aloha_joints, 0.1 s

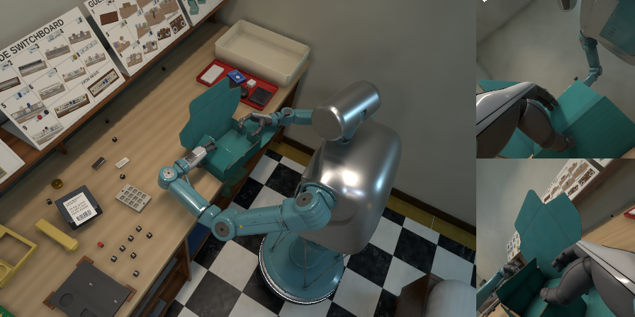R joints 17 43 -27 110 133 -18 -11, 489 -108 885, 4 100 -7, 99 -3 15, 47, tips 15 17 124, 21 79 126, 5 78 125. L joints 60 23 -26 61 117 -91 -81, 548 112 900, -11 -70 -71, 12 70 -71, 66, tips 15 -6 125, 21 -88 125, 4 -86 125. Torso joints 214. Base. Camera 121 792 2017, 23 -53 -81, -86 -50 8
[1.043, 0.404, -0.460, 1.058, 2.046, -1.594, -1.408, 0.68, 0.015, -0.006, 0.125, 0.021, -0.088, 0.125, 0.004, -0.086, 0.125, 0.289, 0.756, -0.476, 1.920, 2.314, -0.316, -0.196, 0.49, 0.015, 0.017, 0.124, 0.021, 0.079, 0.126, 0.005, 0.078, 0.125, 0.214, 0.000, 0.000, 0.000]

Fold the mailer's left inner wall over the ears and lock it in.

[1.047, 0.400, -0.462, 1.051, 2.042, -1.593, -1.409, 0.69, 0.015, -0.006, 0.124, 0.021, -0.087, 0.125, 0.004, -0.087, 0.125, 0.266, 0.718, -0.452, 1.886, 2.315, -0.355, -0.239, 0.57, -0.005, 0.009, 0.121, 0.021, 0.079, 0.126, 0.004, 0.079, 0.125, 0.213, 0.000, 0.000, 0.000]
